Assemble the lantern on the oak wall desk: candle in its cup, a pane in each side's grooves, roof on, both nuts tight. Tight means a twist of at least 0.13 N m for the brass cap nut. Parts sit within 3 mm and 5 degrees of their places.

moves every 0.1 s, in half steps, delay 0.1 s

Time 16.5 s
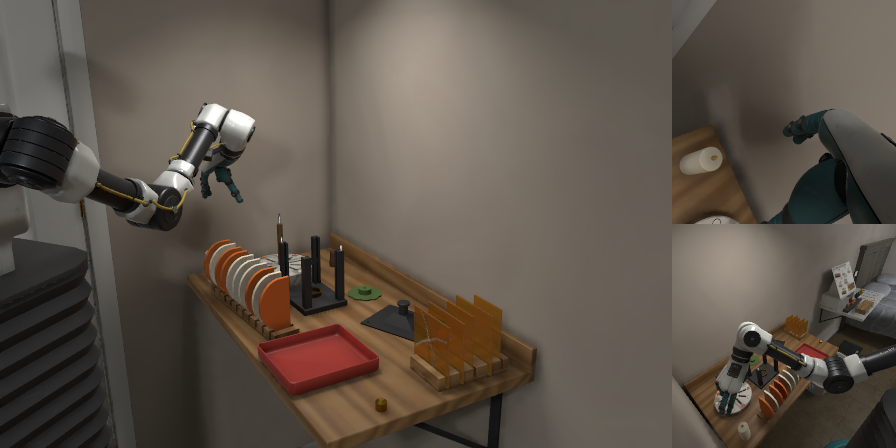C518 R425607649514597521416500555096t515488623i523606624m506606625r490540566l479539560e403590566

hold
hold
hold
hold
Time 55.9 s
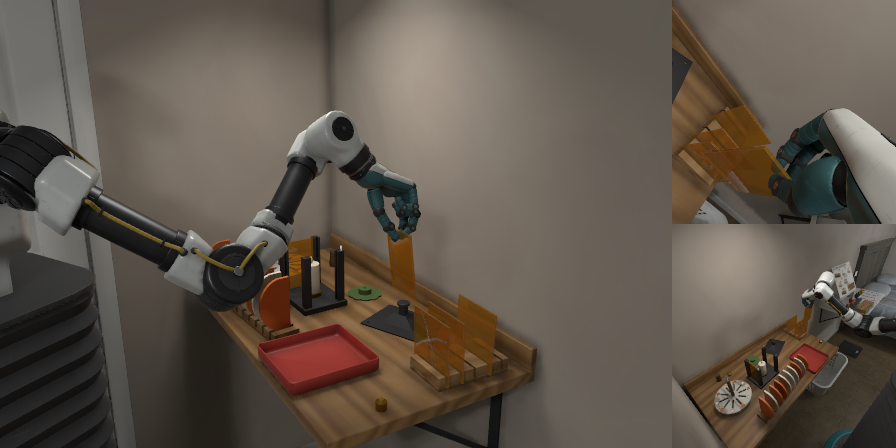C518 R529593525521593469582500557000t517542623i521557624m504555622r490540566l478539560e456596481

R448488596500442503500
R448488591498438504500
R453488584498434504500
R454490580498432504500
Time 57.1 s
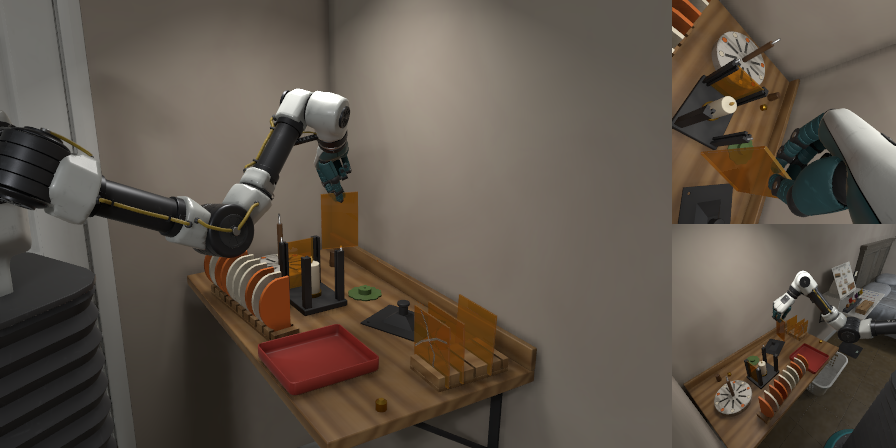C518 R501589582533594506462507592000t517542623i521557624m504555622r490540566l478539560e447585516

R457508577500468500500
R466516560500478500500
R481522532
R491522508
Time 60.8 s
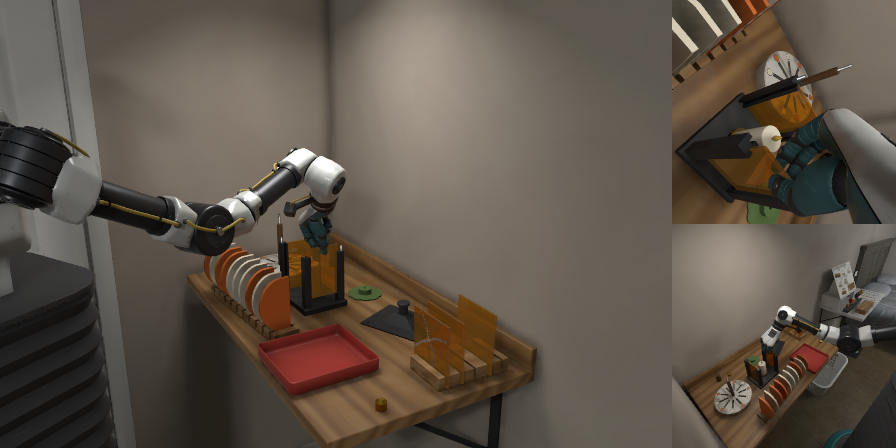C518 R492630600531594512440509579000t517542623i521557624m504555622r490540566l478539560e437589523

R497514500
R497510500
hold
hold
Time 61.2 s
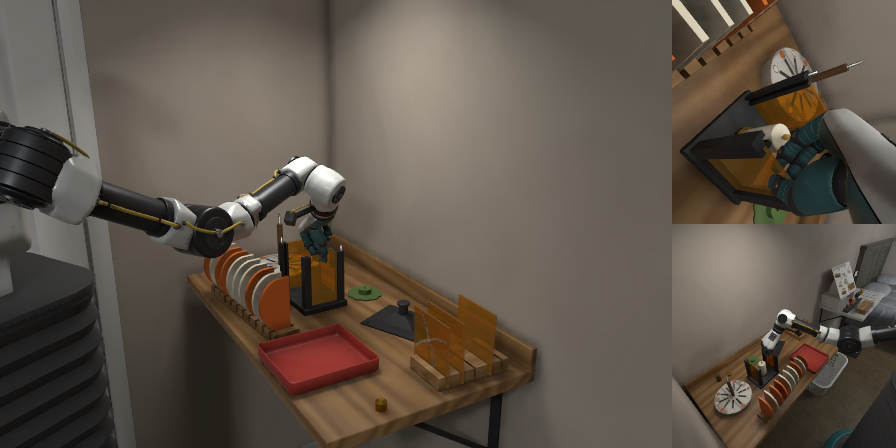C518 R492633600531594512440509579000t517542623i521557624m504555621r490540566l478539560e437590523

hold
Rt500507498i500496499m500497499
Rt500501500i500499500m500499500
Rt500498500i500502500m500502500
R496494498t500498500i500503500m500503500
R496478498
R497460500i500501500m500501500
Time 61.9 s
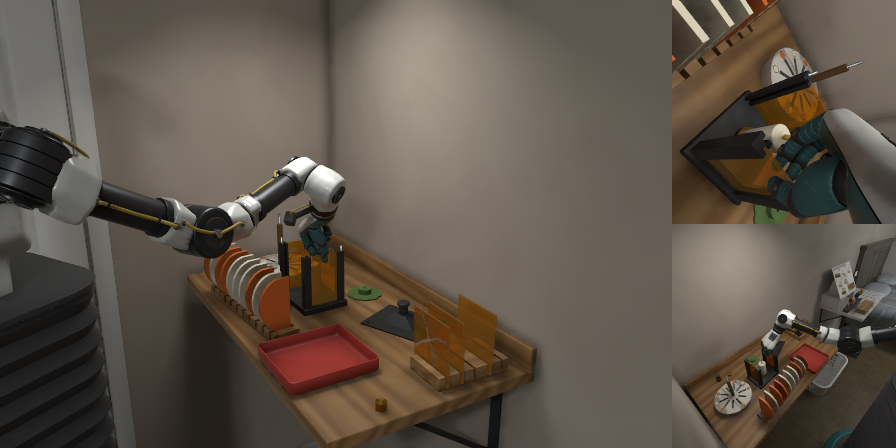C518 R492632600531594512440509579004t517540624i521560624m504557622r490540566l478539560e437590523

R499448499506506503500t499494500i501500500m501500501
R497450497514514506500m501501502
R497462494520520509500t499494501i502501501m502503503
R499472496524524510500t499496501
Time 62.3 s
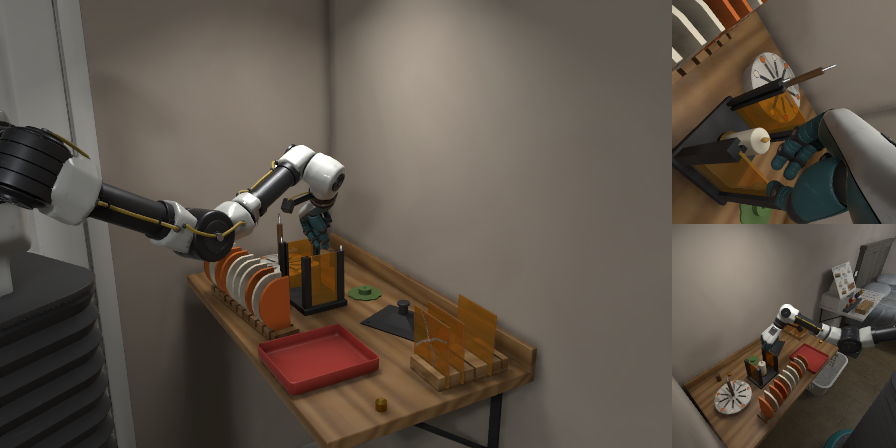C518 R492623601529594517445502583010t516535624i522560624m504559624r490540566l478539560e438591522

R499478496528526509500i501501501m501503501
R499480496530526508500
R496480496527524505500i500501500
R496478498524522505500
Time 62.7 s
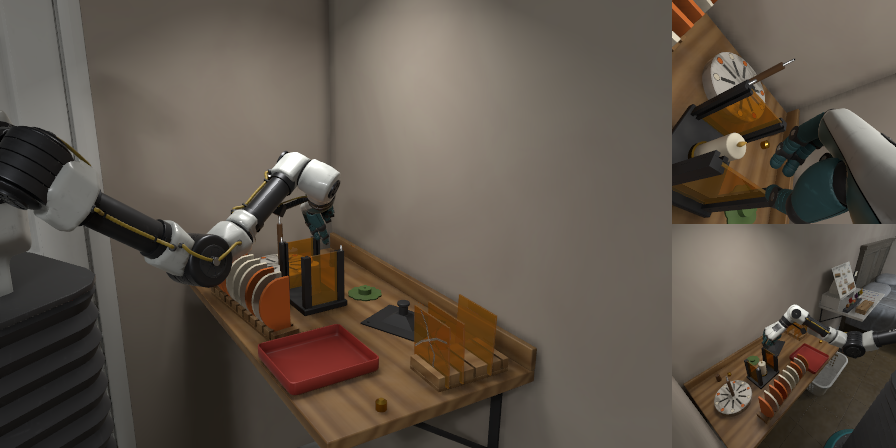C518 R492619600527591531463480591015t515532625i523562625m506562625r490540566l478539560e437602511

R496480498518516502500
R497482497513510502500
hold
R497494500503502500500
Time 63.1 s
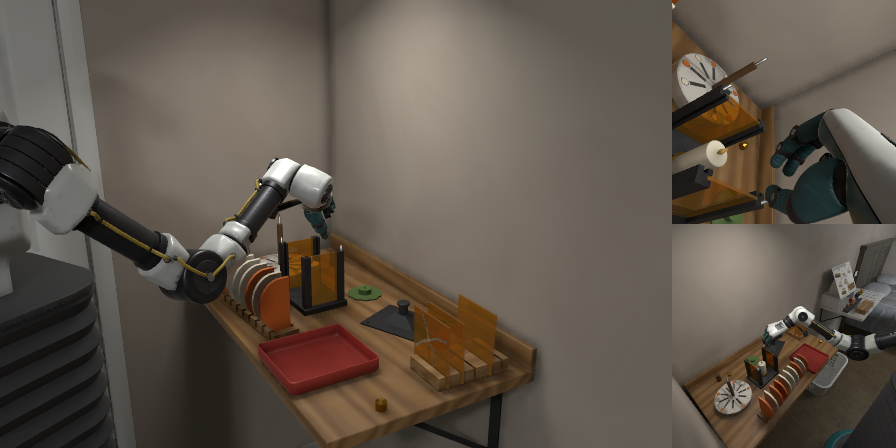C518 R492615600529588537471471591016t515532625i523562625m506562625r490540566l478539560e436606507

hold
hold
hold
B501496500
B506484499
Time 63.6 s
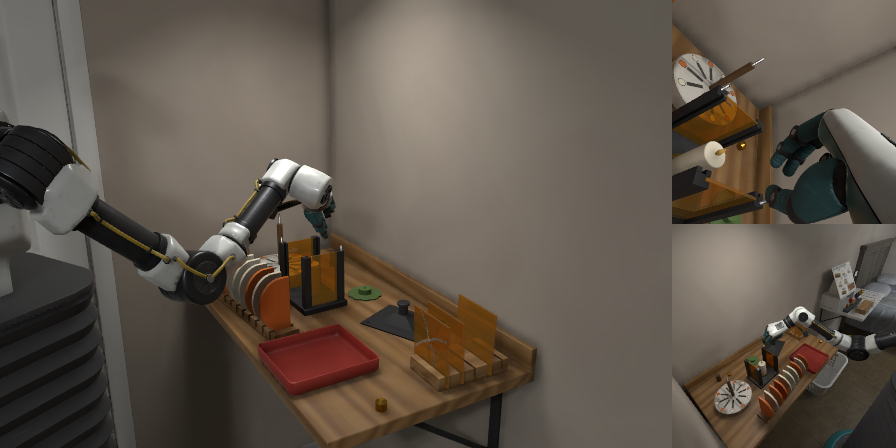C518 R492615600529588538472470591016t515532625i523562625m506562625r490540566l478539560e436606507

B512470498
B515461498
R513504496 B515461498
B512468498
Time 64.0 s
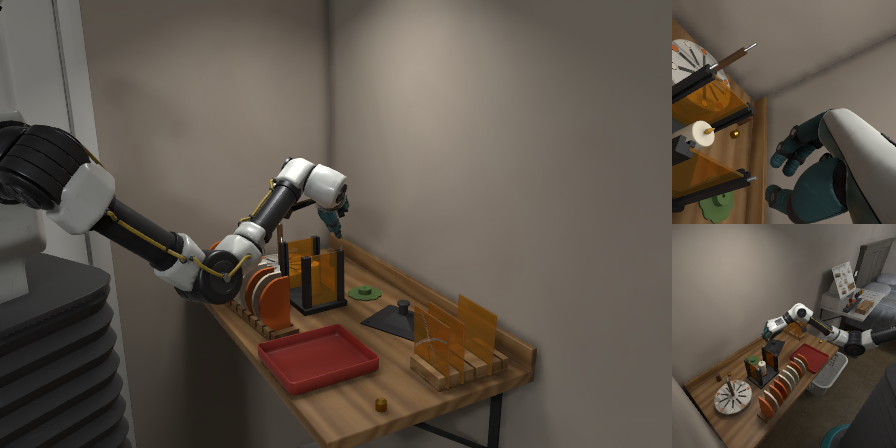C518 R507616597529588537472470591016t515532625i523562625m506562625r490540566l478539560e452606503

B507483499
hold
hold
hold
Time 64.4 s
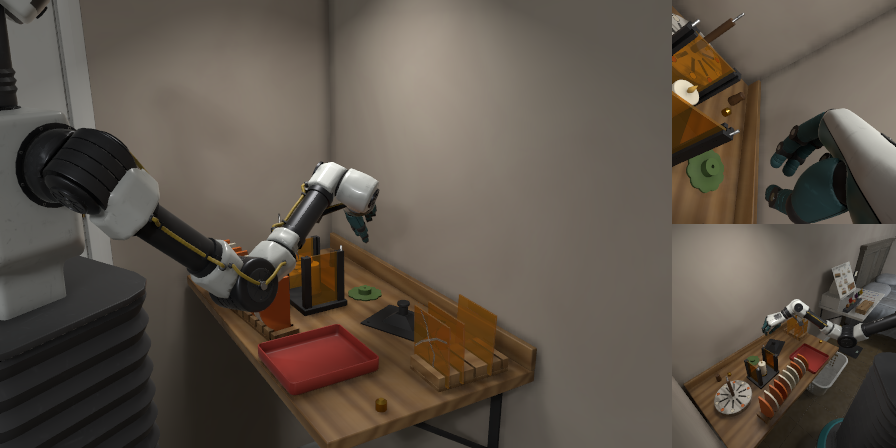C518 R515616595529588538472470591016t515532625i523562625m506562625r490540566l478539560e456607503

hold
hold
hold
hold
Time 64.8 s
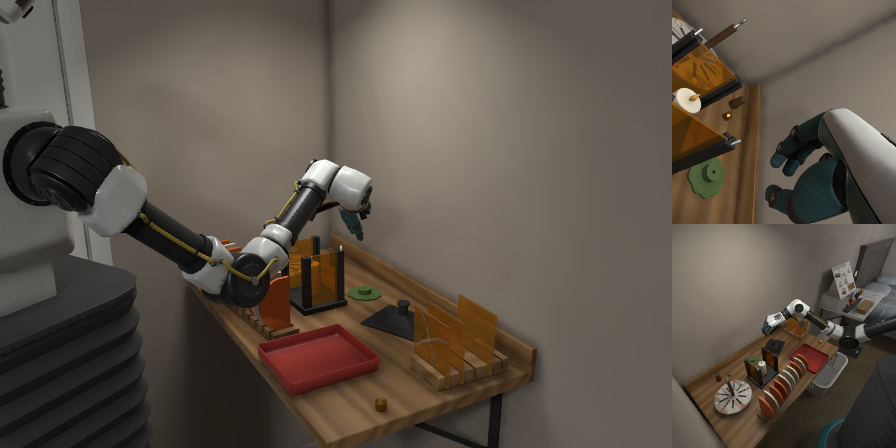C518 R513616595529588537472470591016t515532625i523562625m506562625r490540566l478539560e457606502

hold
hold
hold
R510496485499504501500i500499500
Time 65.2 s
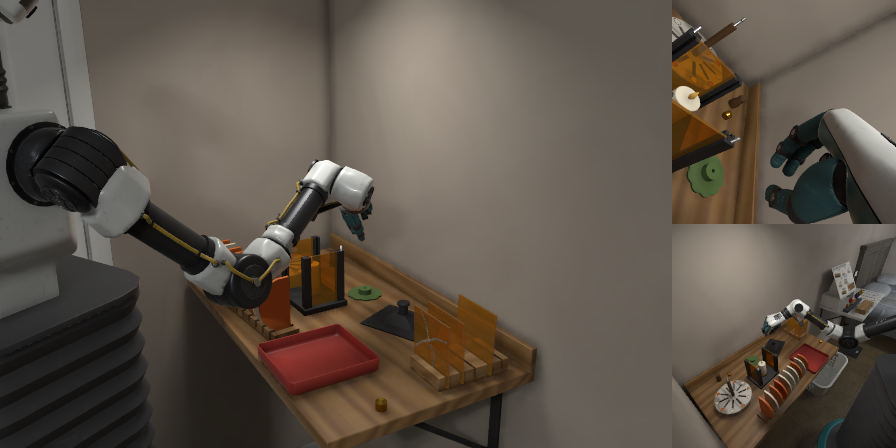C518 R513615596529588537472470591016t515532625i523562625m506562625r490540566l478539560e456606503

R526496470497510503500
R542494452497516506500
R552492436497524506500
R561492425500534508500
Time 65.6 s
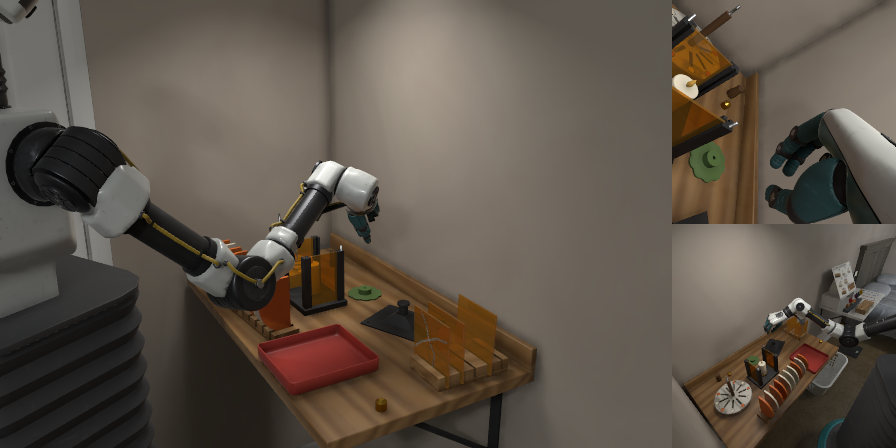C518 R519615590530589534479471593015t515532625i523562625m506562625r490540566l478539560e459606499

R567496420505542509500
R570496417514550509500
R566496418518556508500
R564496420520562509500
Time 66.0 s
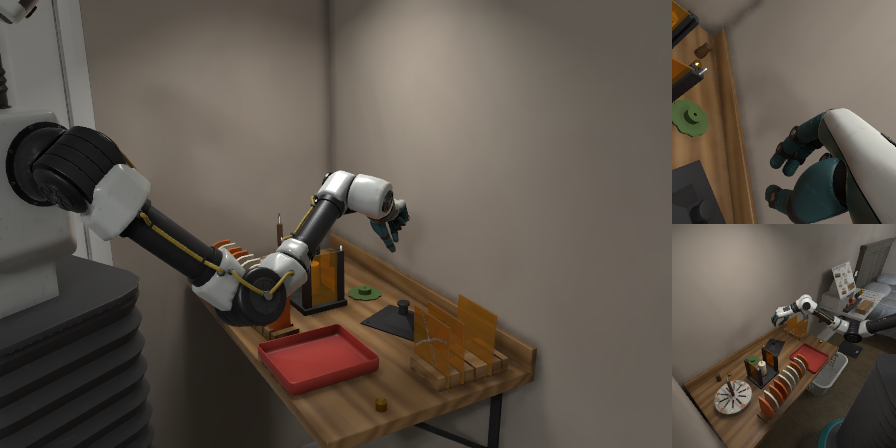C518 R535615571533590529514465593015t515532625i523562625m506562625r490540566l478539560e465609480

R564498422518564513500
R565498427511560523500
R567500428503558533500
R570500428498552544500
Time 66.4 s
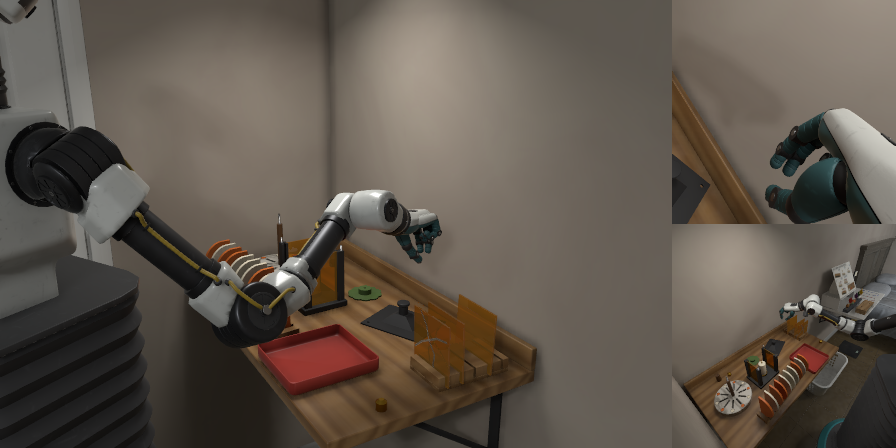C518 R547615557534591524551460577015t515532625i523562625m506562625r490540566l478539560e466609473

R570502428494544552500
R573506425496536554500
R568514427496530548500
R551528440501522533500
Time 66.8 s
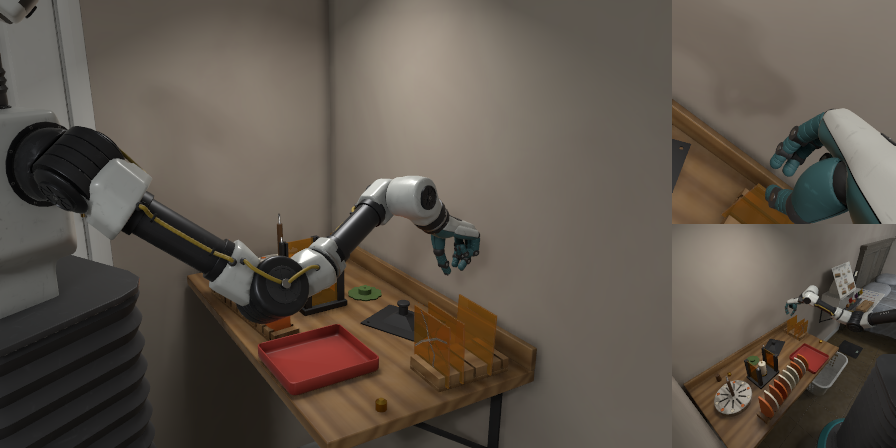C518 R562617542507599515582486555015t515532625i523562625m506562625r490540566l478539560e476597476

R529538461502514517500
R509538480
R500524494
R496512498499500499500
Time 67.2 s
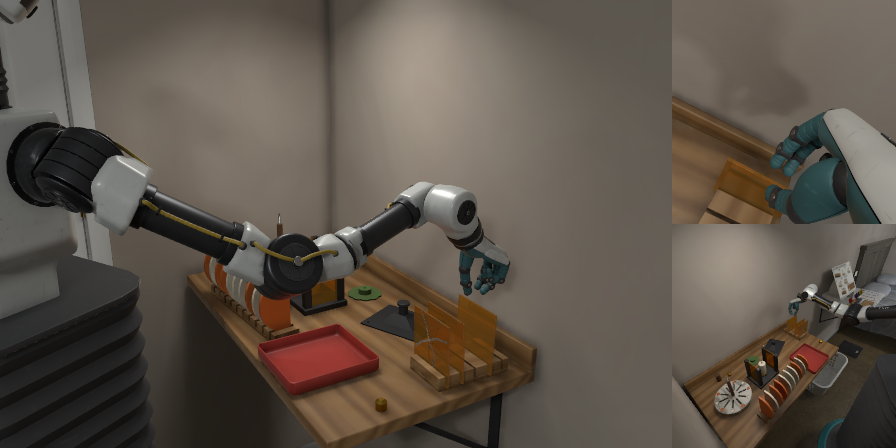C518 R569625532492598516589500545015t515532625i523562625m506562625r490540566l478539560e480591478

hold
hold
hold
R501508501
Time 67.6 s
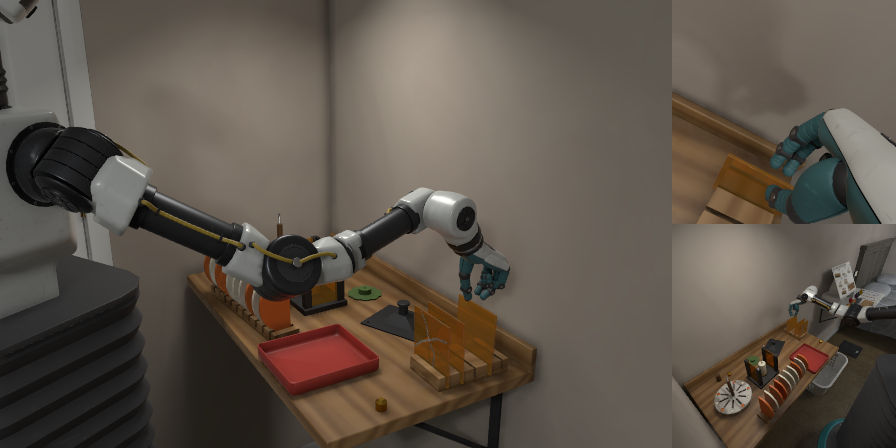C518 R569627532492599515589500545015t515532625i523562625m506562625r490540566l478539560e480591479

R504520504
R504528504
R504526502
R500522500
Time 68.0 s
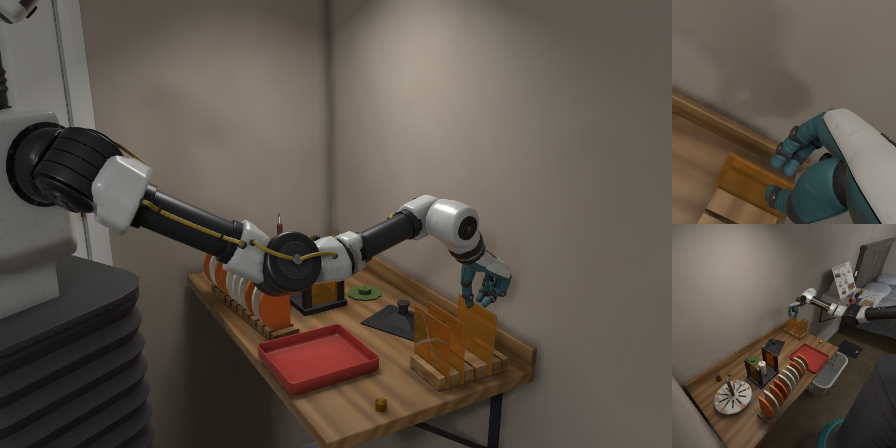C518 R571632533492599515589500545015t515532625i523562625m506562625r490540566l478539560e480591481

R497516500
R496506498
hold
hold
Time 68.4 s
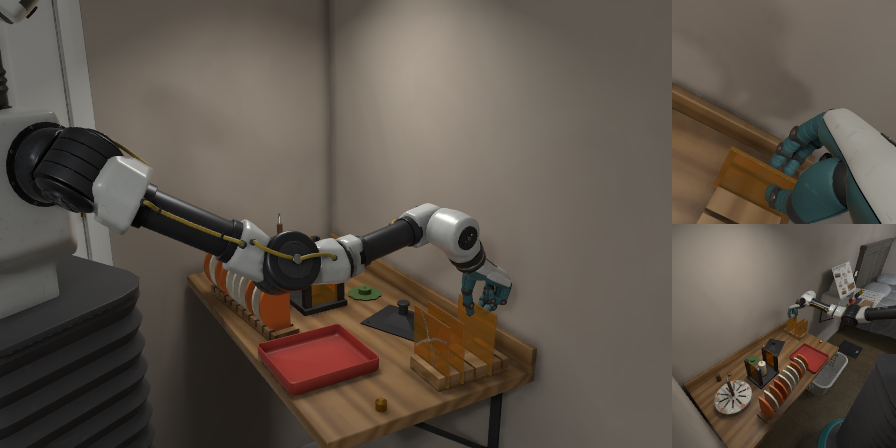C518 R571635533492599515589500545015t515532625i523562625m506562625r490540566l478539560e479591483

hold
R496496498
Rt502512498i498493498m499493497
hold
Rt502512497i498493498m499493497
Rt502513496i499493497m500493496
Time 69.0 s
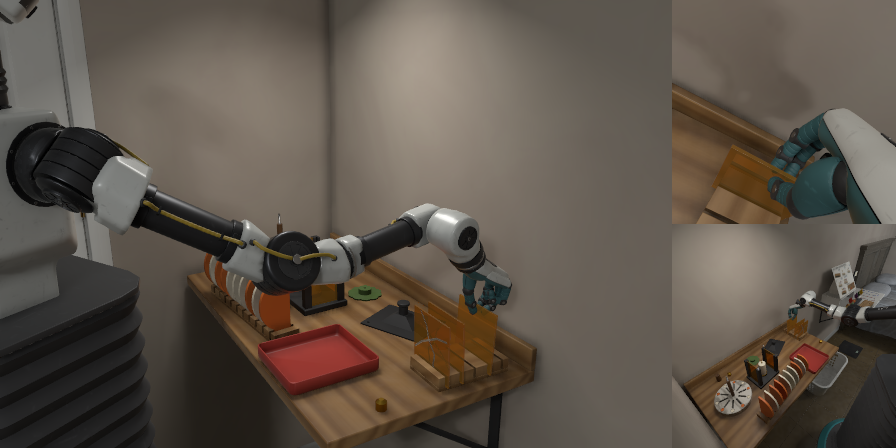C518 R571635533492599515589500545002t516540623i522556624m505557623r490540566l478539560e479591483

Rt502515494i499493497m499493496
hold
Ri499493497
Rt502513495
hold
Ri500493497
hold
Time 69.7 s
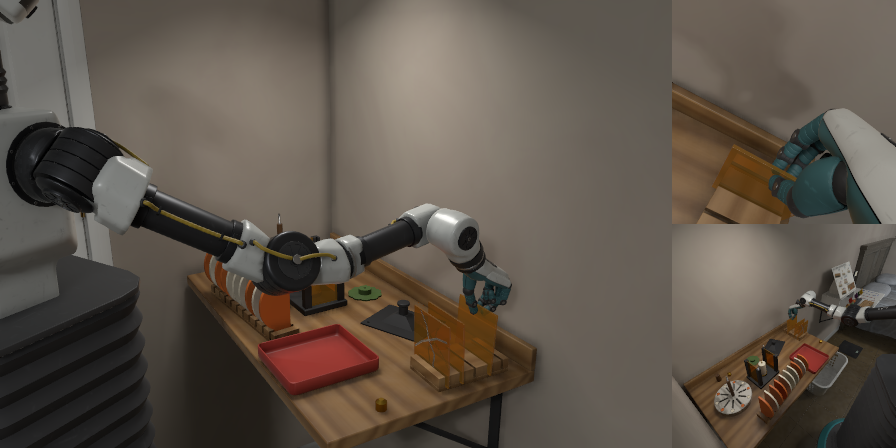C518 R571636533492599515589500545000t516541623i521556623m503556622r490540566l478539560e479591482

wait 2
R496480498
R496462498
R496446498
R497438500
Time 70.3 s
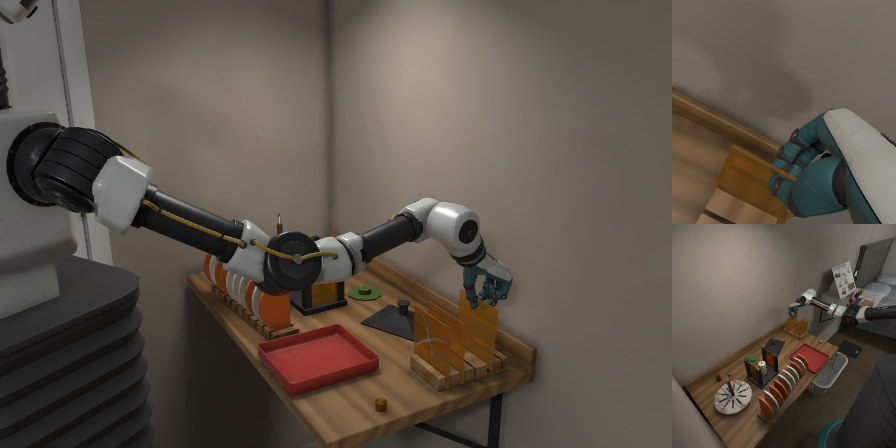C518 R571631533492599515589500545000t516541623i521556623m503556622r490540566l478539560e480590482

R497420500
R497406500
R496396498
R496394498
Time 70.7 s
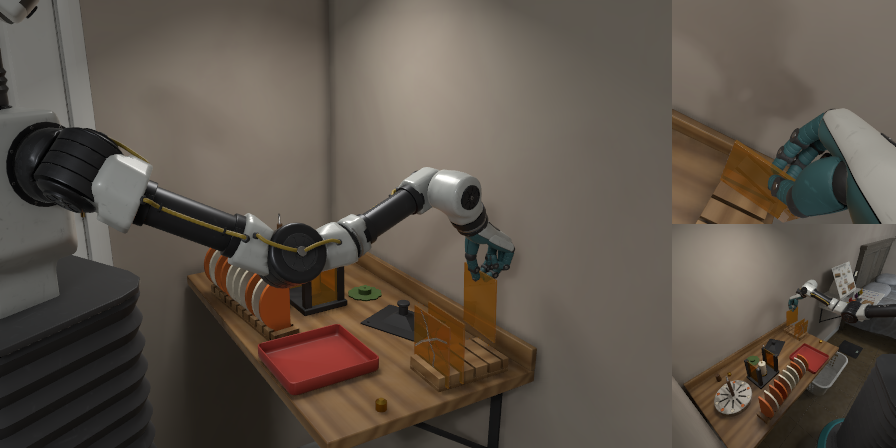C518 R571615533492599515589500545000t517541623i521556623m503554621r490540566l478539560e482587481

R496402498
R496420498
R496444498
R496462498
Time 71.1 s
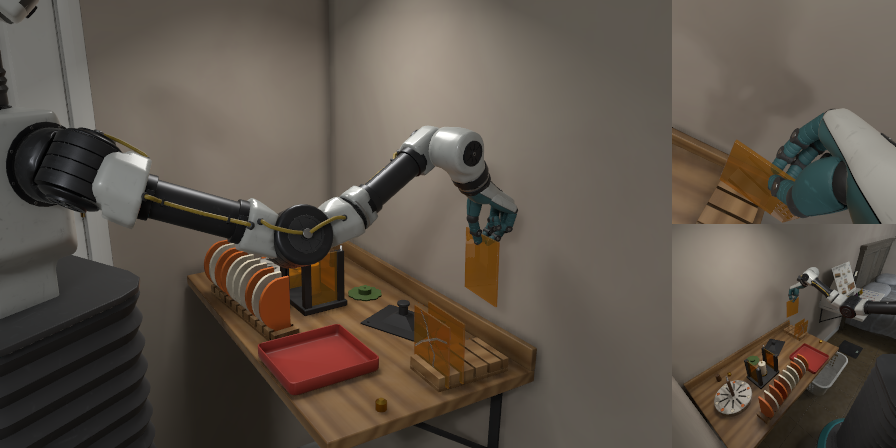C518 R571597533492599515589500545000t517541623i521556623m503554621r490540566l478539560e485580484

R496480498
hold
hold
R483494514
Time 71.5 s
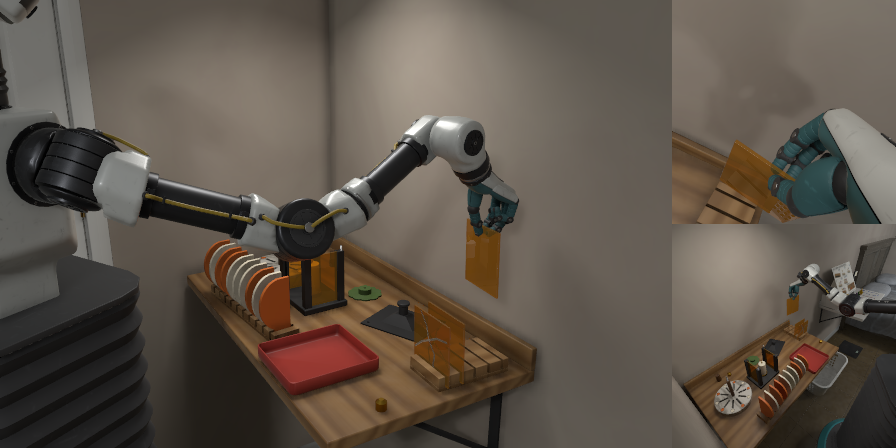C518 R571594533492599515589500545000t517541623i521556623m503554621r490540566l478539560e485577485

R468490530
R452488548500498500500
R440486562
R429488576501496501500
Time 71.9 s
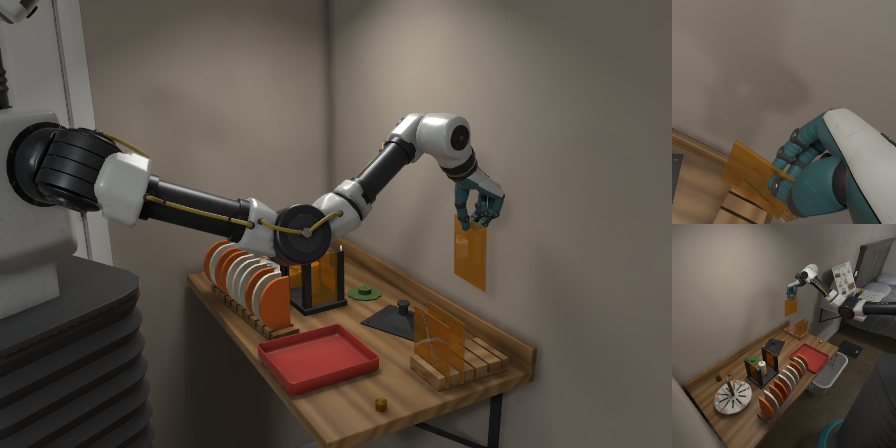C518 R565593540492599515589500546000t517541623i521556623m503554621r490540566l478539560e484580487

R423490582501496501500
R423490584501494501500
R423488584500494500500
R422488583500494500500
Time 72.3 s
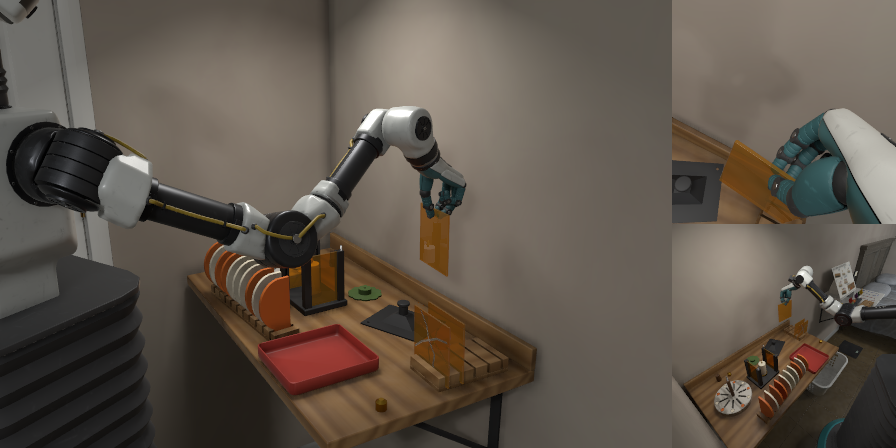C518 R548591560491598516587500549000t517541623i521556623m503554621r490540566l478539560e475586500

R422490583501492501500
R422490583501492501500
R423490582501492501500
R422492583501492501500
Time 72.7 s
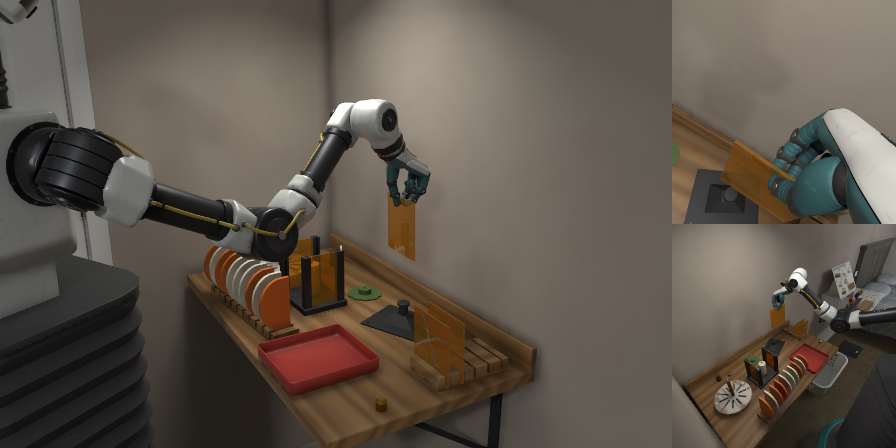C518 R534590575490598516585500553000t517541623i521556623m503554621r490540566l478539560e468587510

R422492583501492501500
R423492584500492500500
R423492584500492500500
R422494583501494501500
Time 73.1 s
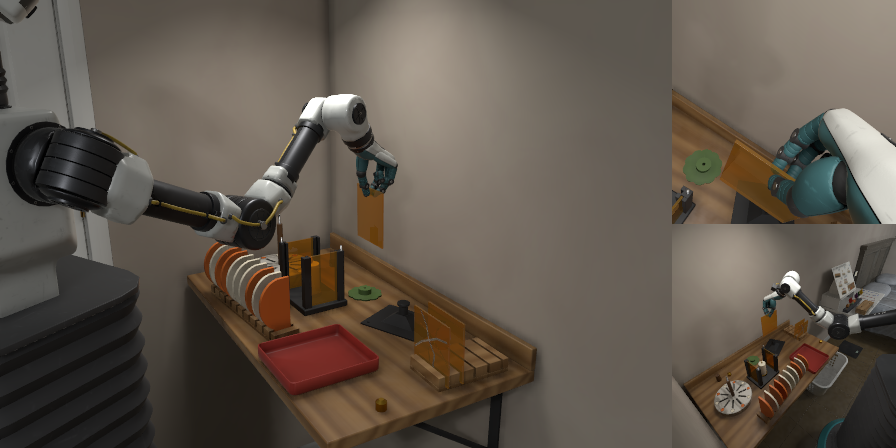C518 R518590593488598515581501558000t517541623i521556623m503554621r490540566l478539560e457586523

R422496583501496501500
R422498583500496500500
R423500582500496500500
R435508571
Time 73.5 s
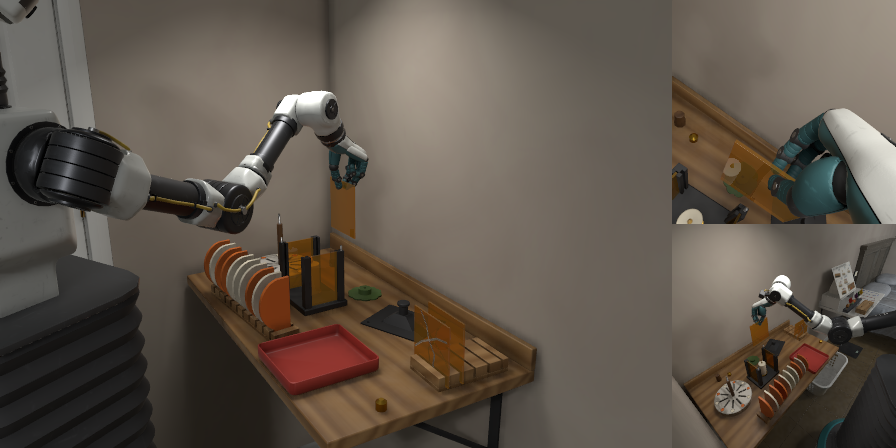C518 R500590613486598515579502561000t517541623i521556623m503554621r490540566l478539560e443579535

R451518553501498499500
R471522528
R488524508
R497514497
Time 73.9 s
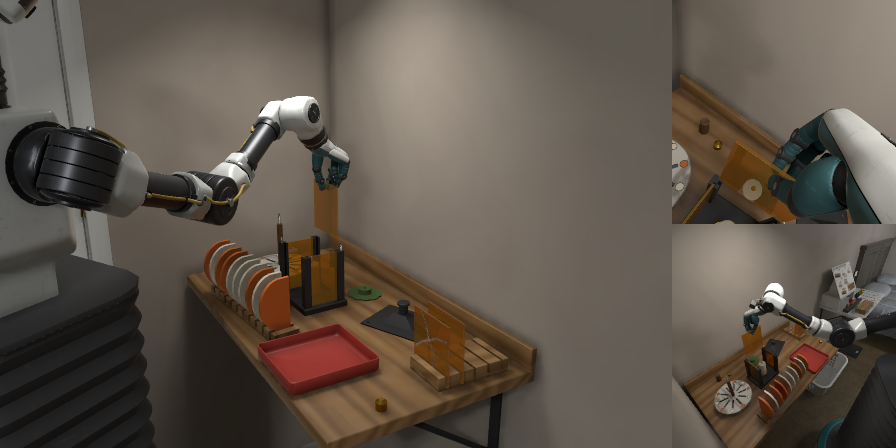C518 R494594620487598515579501562000t517541623i521556623m503554621r490540566l478539560e438578538

hold
hold
hold
hold
R497500500
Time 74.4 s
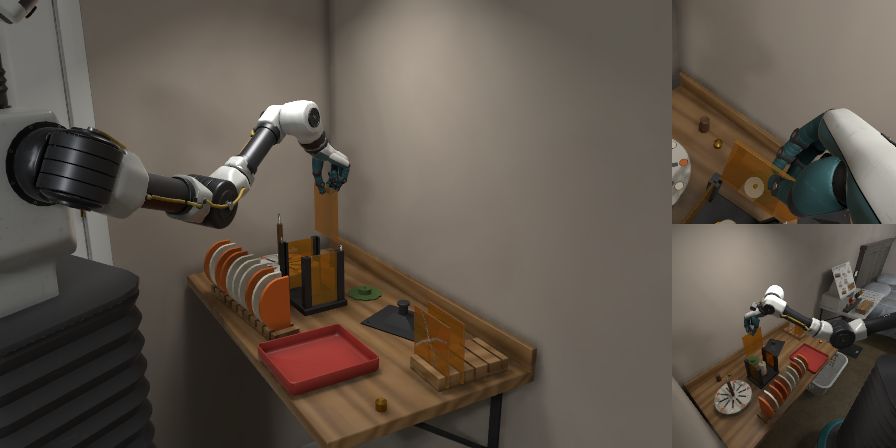C518 R494596620487598515579501562000t517541623i521556623m503554621r490540566l478539560e438580537

R497504500
R497506500
R497506500501500501500
R497506500
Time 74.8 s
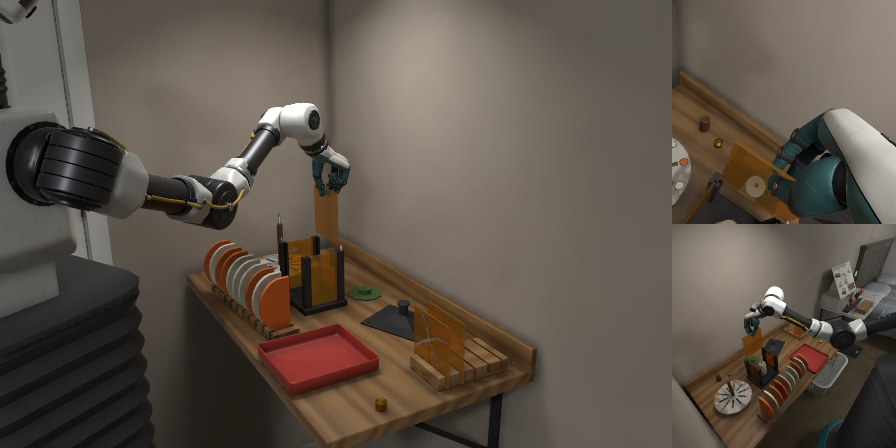C518 R494597620486598516579501562000t517541623i521556623m503554621r490540566l478539560e438580537

R499506499
R497506500
R496506498
R496504498
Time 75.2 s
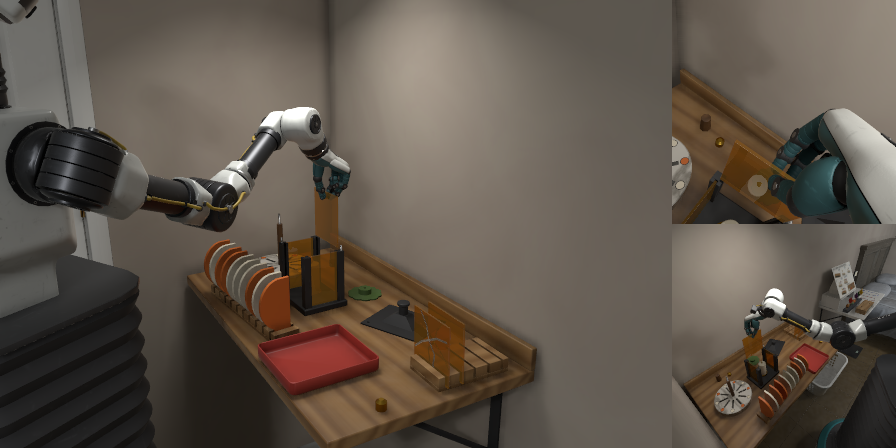C518 R494599620486598516579501562000t517541623i521556623m503554621r490540566l478539560e438581536

R496504498
R497504500
R497504500
R497504500
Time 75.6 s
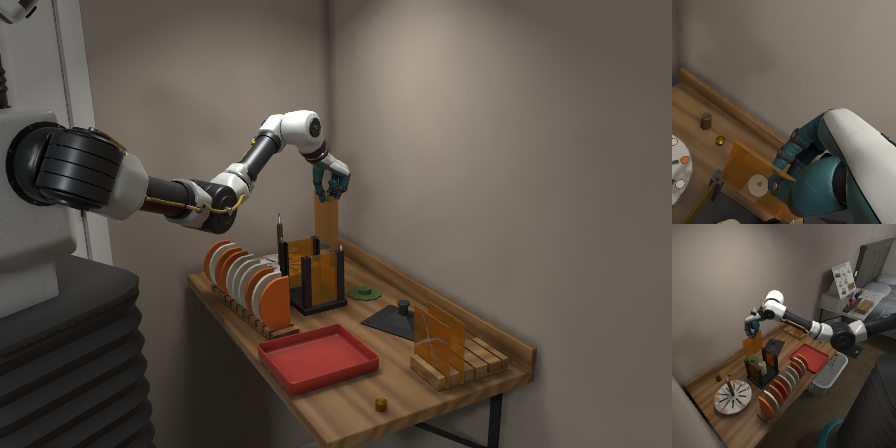C518 R494601620486598516579501562000t517541623i521556623m503554621r490540566l478539560e438582536

R497504497
hold
hold
hold
R497512500
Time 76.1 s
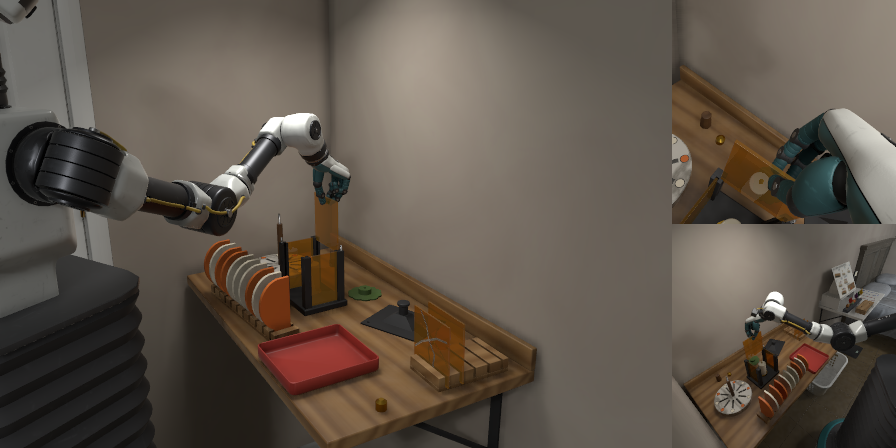C518 R494602620486598516579501562000t517541623i521556623m503554621r490540566l478539560e438583536

R497532500
R496554498
R496566498
R496576498
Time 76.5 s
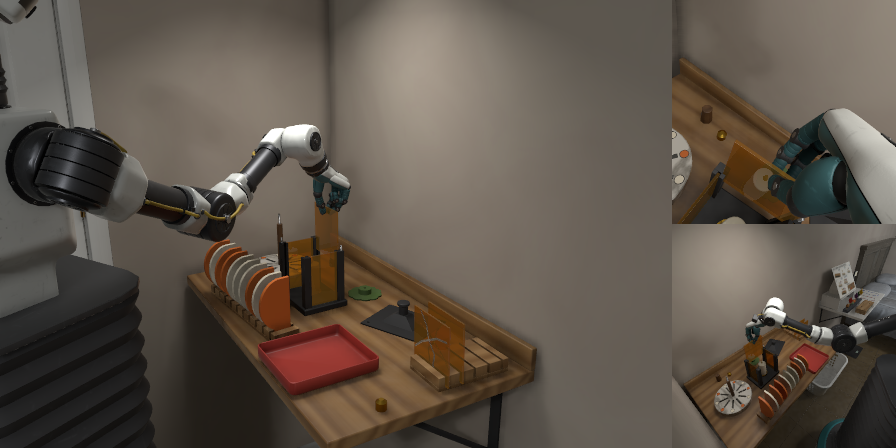C518 R494611620486598516579501562000t517541623i521556623m503554621r490540566l478539560e437585535

R497574500
R497568500
R496558498
R496540498
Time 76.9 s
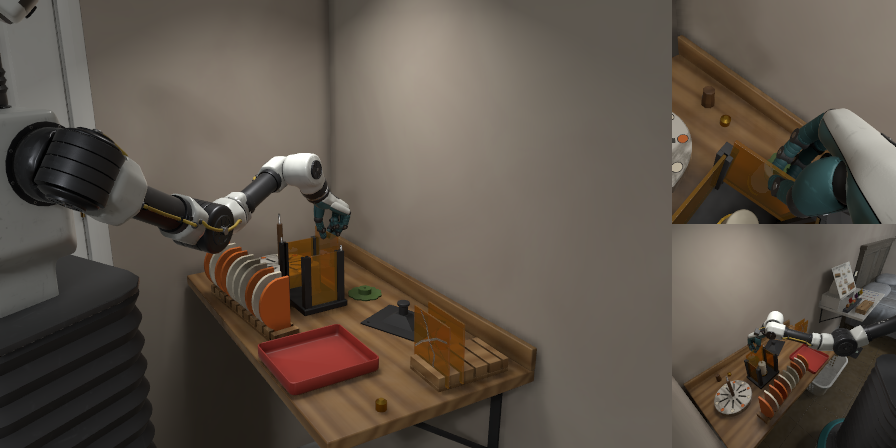C518 R494626620486598516579501562000t517541623i521556623m503554621r490540566l478539560e436590532

R496526498
R497516500
R497510500
R497504500
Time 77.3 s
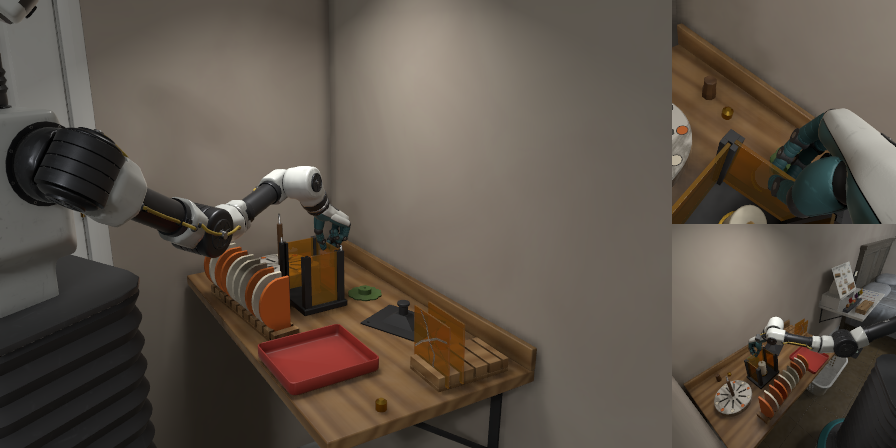C518 R494633620486598516579501562000t517541623i521556623m503554621r490540566l478539560e436592531

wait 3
Rt501507498i500496499m500498499
Rt501500500i500499500m500499500
Rt500498500i500502500m500502500
Rt500498500i500503500m500503500
R496496498i500502500
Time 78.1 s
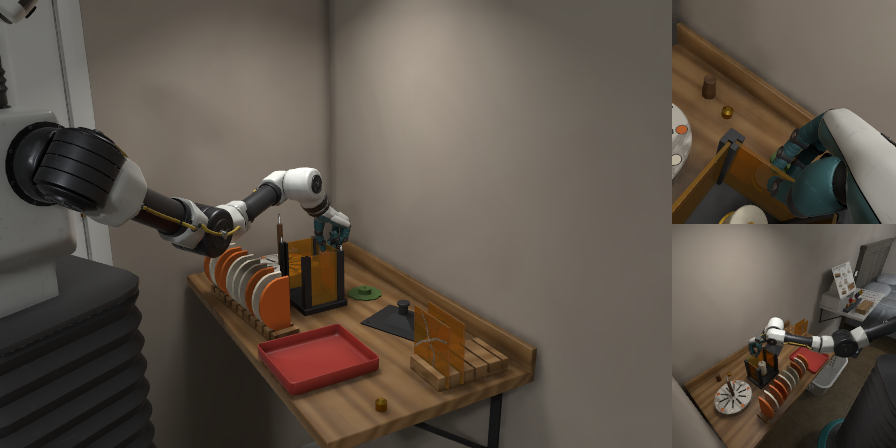C518 R494633620486598516579501562002t517539624i521557624m503555622r490540566l478539560e436592531

Rm500501500
Rt499495500i501500500m501500501
Rt499494501i501501501m502503503
R499486499i502502501m502504503
